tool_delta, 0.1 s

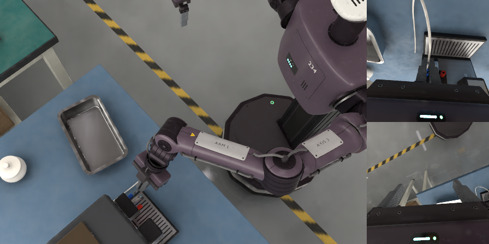R -12 956 725, 0 100 0, 38 0 -92, 110. L -117 1199 234, -37 86 -34, 67 0 -74, 5. Base. Camera 1320, 1 94 35, 100 -1 0

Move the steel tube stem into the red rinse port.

R500500500 L517510489500500500495 B500500500
